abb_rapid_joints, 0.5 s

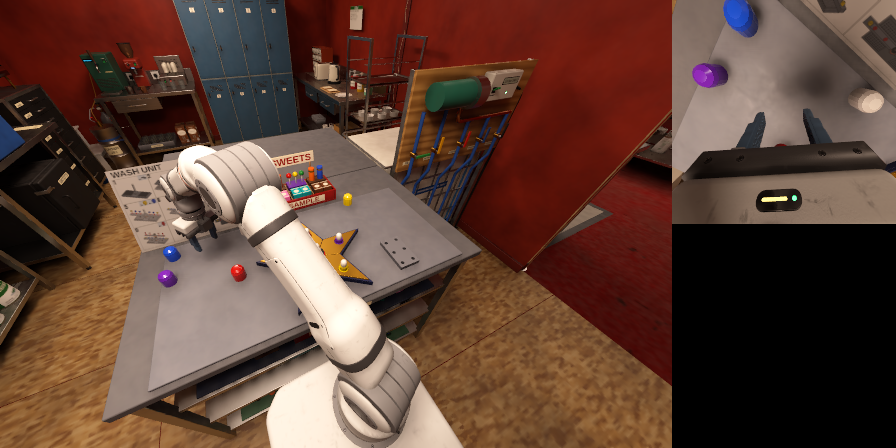R joints -25 39 80 3 57 -17, 640 276 987, 6 8 -100, 64 -77 -2, 54. Torso joints 492. Base. Camera -2 113 1529, 66 -32 -68, -44 -90 0
MoveAbsJ [-24.6,38.6,79.7,3.0,56.6,-16.6], vmax, fine, tool0;
g_MoveTo 54.2;
Set_torso [492.1];
Set_base [0.0,0.0,0.0];

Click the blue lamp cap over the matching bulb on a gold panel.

MoveAbsJ [-29.8,54.6,53.3,3.3,64.2,-19.5], vmax, fine, tool0;
Set_base [0.2,0.0,0.0];
